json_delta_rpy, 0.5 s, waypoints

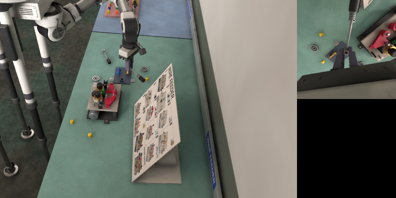R 628 -107 136, 1 0 -100, -48 -88 0, 13. Base. Camera 712 -1241 1016, 1 72 -69, 100 4 7

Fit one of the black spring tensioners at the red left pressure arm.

{"arm": {"position": {"x": -21.8, "y": -92.5, "z": 3.5}, "rotation": {"roll": -0.3, "pitch": 0.4, "yaw": 34.0}, "grip": 0.08}, "base": {"forward": 0.0, "left": -0.1, "turn_left": 0.0}}
